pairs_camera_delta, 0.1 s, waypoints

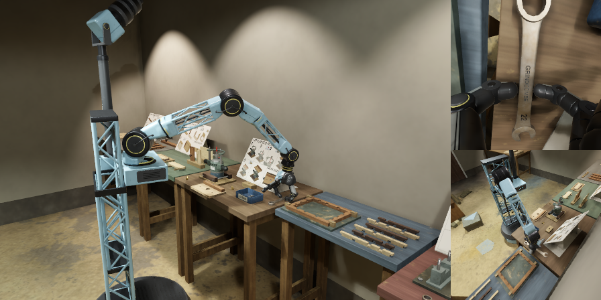R 338 284 1889, -7 95 31, -70 -27 67, 23, tips 0 -24 157, 30 124 157, 0 22 160, -30 124 157. Base. Camera 1564, -1 -97 -23

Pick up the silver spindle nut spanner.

position x=+0 y=+1 z=+1 rotation rx=+0.2 ry=-0.1 rz=+0.2 grip=-7 thumb thumb_x=+0 thumb_y=+4 thumb_z=+1 index index_x=+0 index_y=+1 index_z=+0 middle middle_x=+0 middle_y=-2 middle_z=+1 ring ring_x=+0 ring_y=+0 ring_z=+0 | base forward=+0 left=+0 turn_left=+0.0
